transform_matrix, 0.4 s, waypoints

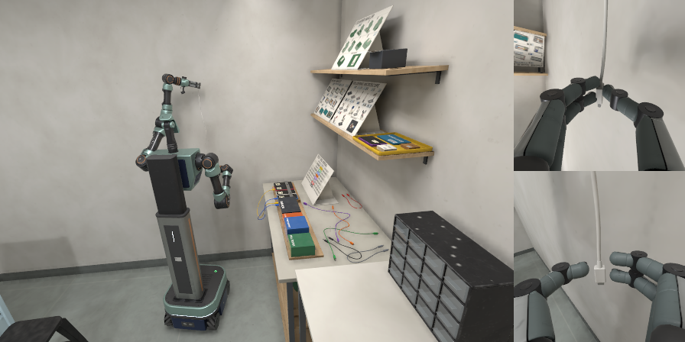R 493 -56 1048, 49 87 -10, 87 -50 -1, 23, tips 0 -21 129, 12 20 131, -12 20 131. L 494 -73 1718, 71 -64 -30, 67 74 0, 3, tips 0 11 145, 12 -7 147, -12 -10 146. Base. Camera -1553 -856 1800, 92 17 -35, 15 -99 -8
right matrix: 0.059 0.868 0.492 0.493 0.078 -0.496 0.865 -0.056 0.995 -0.013 -0.097 1.048; gripper: 0.023; thumb: 0.000 -0.021 0.129; index: 0.012 0.020 0.131; middle: -0.012 0.020 0.131
left matrix: -0.220 0.670 0.709 0.494 0.199 0.742 -0.640 -0.073 -0.955 0.001 -0.297 1.718; gripper: 0.003; thumb: 0.000 0.011 0.145; index: 0.012 -0.007 0.147; middle: -0.012 -0.010 0.146
base: 0.000 0.000 0.000

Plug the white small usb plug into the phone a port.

right gripper: 0.017; thumb: 0.000 -0.016 0.129; index: 0.012 0.015 0.131; middle: -0.012 0.015 0.131
left matrix: -0.222 0.658 0.719 0.494 0.194 0.753 -0.629 -0.073 -0.956 0.000 -0.294 1.718; gripper: 0.000; thumb: 0.000 -0.001 0.140; index: 0.012 0.003 0.143; middle: -0.012 0.001 0.142
base: 0.000 0.000 0.001
